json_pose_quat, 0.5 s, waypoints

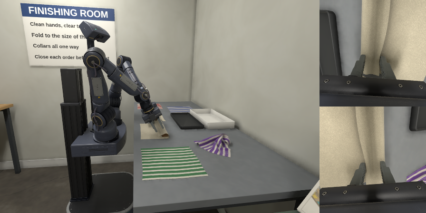R 388 -239 41, 47 0 -88, 88 1 47, 34. L 388 -78 40, 47 0 -88, -88 0 -47, 34. Base. Camera 246 -1209 401, 14 96 -22, 99 -14 1
{"right": {"position": [0.388, -0.239, 0.041], "rotation": [0.170, 0.684, 0.689, 0.170], "gripper": 0.034}, "left": {"position": [0.388, -0.078, 0.040], "rotation": [0.171, -0.687, 0.686, -0.169], "gripper": 0.034}, "base": [0.000, 0.000, 0.000]}

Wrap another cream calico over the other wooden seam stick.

{"right": {"position": [0.381, -0.238, 0.038], "rotation": [0.161, 0.686, 0.690, 0.164]}, "left": {"position": [0.382, -0.079, 0.038], "rotation": [0.163, -0.689, 0.687, -0.162]}}
